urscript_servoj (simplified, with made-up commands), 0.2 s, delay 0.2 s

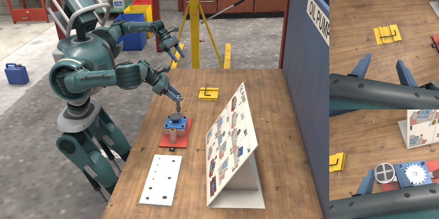R joints 106 23 -110 126 -132 80 108, 452 -39 1003, 71 5 -70, 8 -100 0, 46. L joints 121 100 -114 129 -93 59 5, 410 349 1034, 58 -27 -77, -43 -90 0, 61. Torso joints 397. Base. Camera 679 -1374 1743, -18 84 -51, 98 17 -8
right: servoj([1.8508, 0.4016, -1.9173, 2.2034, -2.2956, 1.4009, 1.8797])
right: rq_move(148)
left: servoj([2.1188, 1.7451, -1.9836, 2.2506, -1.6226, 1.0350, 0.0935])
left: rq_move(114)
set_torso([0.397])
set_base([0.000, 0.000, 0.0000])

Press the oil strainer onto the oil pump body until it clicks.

right: servoj([1.8300, 0.3953, -1.9313, 2.2042, -2.3237, 1.4038, 1.8959])
right: rq_move(171)
set_base([0.000, 0.000, 0.0001])
